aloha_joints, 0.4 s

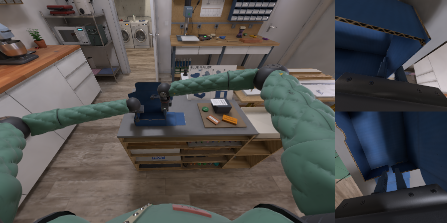R joints 88 27 -106 104 -101 73 -10, 729 1 835, 8 0 -100, 100 -1 8, 22. L joints 65 50 -86 115 35 -78 74, 763 216 808, 54 12 -83, -6 99 10, 18. Torso joints 668. Base. Camera 143 0 1430, 71 -2 -71, -3 -100 0
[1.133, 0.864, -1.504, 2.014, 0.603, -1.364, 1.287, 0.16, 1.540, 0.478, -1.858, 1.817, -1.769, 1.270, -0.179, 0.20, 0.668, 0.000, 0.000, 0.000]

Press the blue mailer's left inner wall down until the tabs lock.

[1.133, 0.905, -1.495, 2.024, 0.643, -1.241, 1.256, 0.06, 1.535, 0.477, -1.863, 1.816, -1.782, 1.263, -0.175, 0.19, 0.667, 0.000, 0.000, 0.000]
